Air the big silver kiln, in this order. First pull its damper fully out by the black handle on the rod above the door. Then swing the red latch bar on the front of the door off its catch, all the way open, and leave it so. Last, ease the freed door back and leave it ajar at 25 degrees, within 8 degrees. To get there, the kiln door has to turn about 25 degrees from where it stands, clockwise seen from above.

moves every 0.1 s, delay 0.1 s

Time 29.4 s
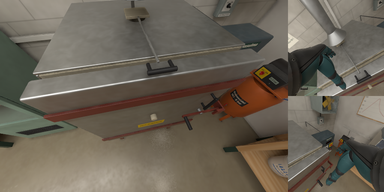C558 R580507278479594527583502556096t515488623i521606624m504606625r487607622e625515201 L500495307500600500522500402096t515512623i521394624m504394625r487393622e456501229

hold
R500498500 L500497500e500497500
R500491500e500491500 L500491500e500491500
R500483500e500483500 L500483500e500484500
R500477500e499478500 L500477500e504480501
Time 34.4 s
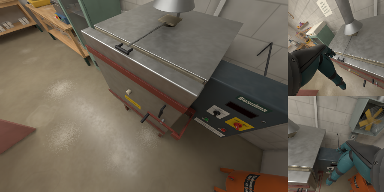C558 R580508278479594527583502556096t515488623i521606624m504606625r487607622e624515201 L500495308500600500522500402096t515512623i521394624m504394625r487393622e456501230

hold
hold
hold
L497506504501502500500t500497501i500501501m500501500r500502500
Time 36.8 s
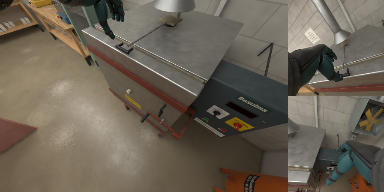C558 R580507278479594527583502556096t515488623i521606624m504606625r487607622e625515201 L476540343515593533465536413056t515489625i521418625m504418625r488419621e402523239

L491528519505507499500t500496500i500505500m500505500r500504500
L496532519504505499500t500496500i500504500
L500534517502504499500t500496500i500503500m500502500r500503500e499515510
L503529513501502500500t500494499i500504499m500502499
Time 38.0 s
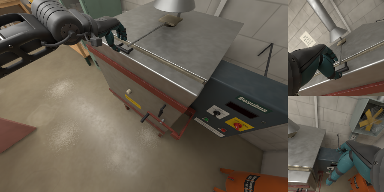C558 R580507278479594527583502556096t515488623i521606624m504606625r487607622e625515201 L475561354520591537457542420041t515481625i521425626m504425625r488425622e399536245

L503518507i500502500m500501500
L502521508i500501500r500502500
L502519508t500494499i500504499m500502499
L502515507t500499500i500501500m500501500
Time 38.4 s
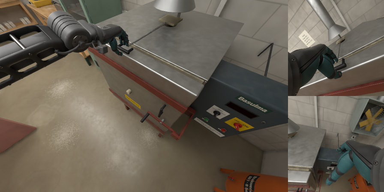C558 R580507278479594527583502556096t515488623i521606624m504606625r487607622e625515201 L476569357520591537457542420038t515480625i521427626m504427625r488427622e400539248

L502508504
hold
hold
Lt500494500i500507500m500506500r500506500
Lt500497500i500503500m500501500
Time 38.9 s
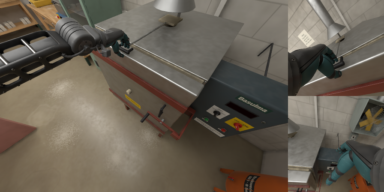C558 R580507278479594527583502556096t515488623i521606624m504606625r487607622e625515201 L476572358520591537457542420035t515478625i521428626m504428625r488428622e401540249

Lt501486497i500508498m500504499r500506500
Lt500495500i500506500m500505500r500505500
Li500504500m500505500r500505500
Lt499505501i500503501m500504500
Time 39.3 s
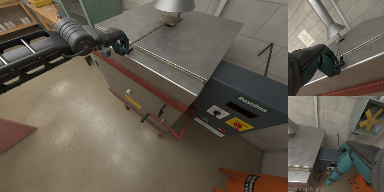C558 R580507278479594527583502556096t515488623i521606624m504606625r487607622e625515201 L476572358520591537457542420019t515469624i521437625m504434625r488435622e401540249

Lt500499500i500501500m500501500r500501500
Lt501486496i500508498m500504499r500503499
Lt502474491i500513495m500506498r500504499
Lt502477491i499512495m500506497
L499499499t503478491i499509496m500505498r500505498
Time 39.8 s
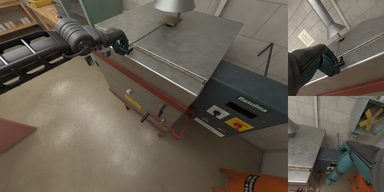C558 R580507278479594527583502556096t515488623i521606624m504606625r487607622e625515201 L476572358520591537457542420009t515465623i521443624m504439624r488436622e401540249

L494498494t504475489i499511496m500505498r501507498
L489498488t504474489i500513495m500507498
L482498479r501508497
L476497473i499515494m500509497
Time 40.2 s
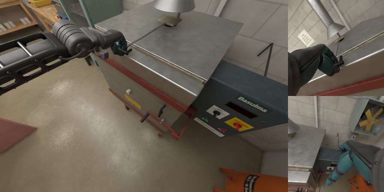C558 R580507278479594527583502556096t515488623i521606624m504606625r487607622e625515201 L474572356520591537456542421006t515463622i521444624m504439624r488435622e398540247

L474497471e474497472
L476497473t503477490i499513495r500507498
L481496479t503479491i500511495m501506497
L485496484t503480492i500510496m501505498r500506498
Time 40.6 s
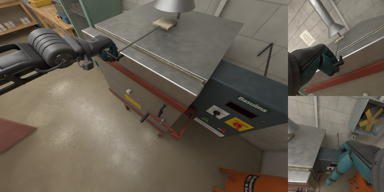C558 R580508278479594527583502556096t515488623i521606624m504606625r487607622e625515201 L465573345520591537456542421004t515462623i520445624m504441624r488436622e388540237

L488496487t503481493
L490496489t503482493i500509496
L493496494t503483494
Lt503485494
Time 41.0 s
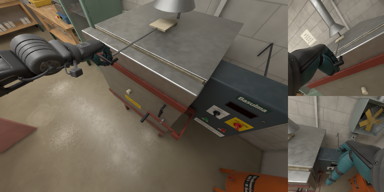C558 R580508278479594527583502556096t515488623i521606624m504606625r487607622e625515201 L460573339520591537456542421004t515462623i521444624m505440625r487435622e383542231

Lt502486495i499510496
Lt502487495
Lt502490497i499507498m500504498r500505498
Lt501497499i500503499m500501499r500502500
Lt500501500i501499500m500499500r500499500
Lt500503500i501497500m500497500r500497500
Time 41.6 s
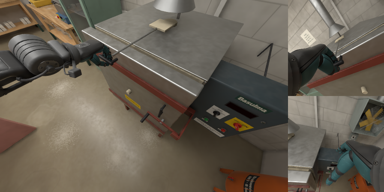C558 R580508278479594527583502556096t515488623i521606624m504606625r487607622e625515201 L460573339520591537456542421006t515462623i521443625m505439625r487433622e383542231

Lt500505500i500496500m500496500r500496499
Lt500509500i499494499m500495499r500496499
Lt500508501i499494500
Li499494500m499497499r500501500
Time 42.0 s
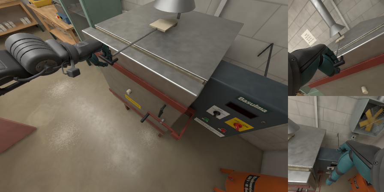C558 R580508278479594527583502556096t515488623i521606624m504606625r487607622e625515201 L459572338520591537457542420018t515468623i521436625m505433626r487429622e382542230

L500499499t500505501i500496501
L499493497
L498486495t500505500i500497500m500498500r500499500
L499482492499499499500i500498500m500498501
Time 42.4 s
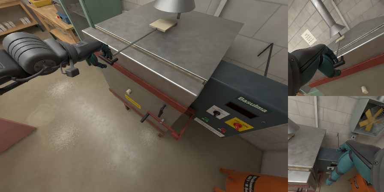C558 R580508278479594527583502556096t515488623i521606624m504606625r487607622e625515201 L459571338520591537457542420029t515475624i521430626m504430625r487429622e382541230

L502482488497497497500t500504500i500497500m500497501r500497500
L508490481494491494500
L515501473489485491500t500503500i500497500m500497500r500497500e503483490
L522509466485481488500e505482491
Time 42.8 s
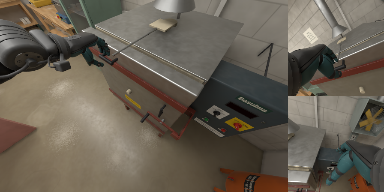C558 R580508278479594527583502556096t515488623i521606624m504606625r487607622e625515201 L460564332522591534464540416037t515479624i521427625m504427626r487427622e382538226

L526514463483479486500t500503500i500497500m500497500r500497500e507484495
L526521464482477486500
L523527467482477486500t500503500i500497500m500497500r500497500
L519539473483477485500i500498500
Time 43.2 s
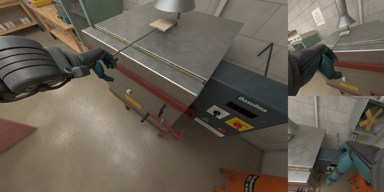C558 R580507278479594527583502556096t515488623i521606624m504606625r487607622e625515201 L471570316531593521499522402043t515482624i521424625m504424626r487423622e384531224

L516551479483478485500t500502500
L510560488484480487500i500499500e507509520
L506564495486482489500i500499500m500499500r500499500e507514523
L503566499488483490500e506521525
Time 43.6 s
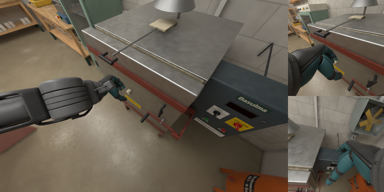C558 R580508278479594527583502556096t515488623i521606624m504606625r487607622e625515201 L478591307546588511533495406047t515484624i521422625m504422626r487422622e387533230

L503568499488484490500t500501500i500499500r500499500e505527525
L502568499488485489500e505531524
L502567499488484489500t500502500i500499500m500499500r500499500e506534523
L502566500488484490500e507538522
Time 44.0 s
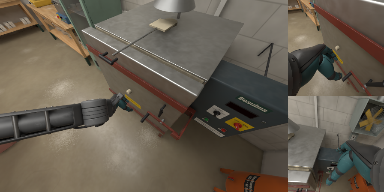C558 R580507278479594527583502556096t515488623i521606624m504606625r487607622e625515201 L480620306557582507551471419049t514485624i521421625m504421626r487421622e389544241

L503566500489485491500i500499500r500499500e508539520
L507563500490486492500
L512559500492489493500
L521550502495493495500
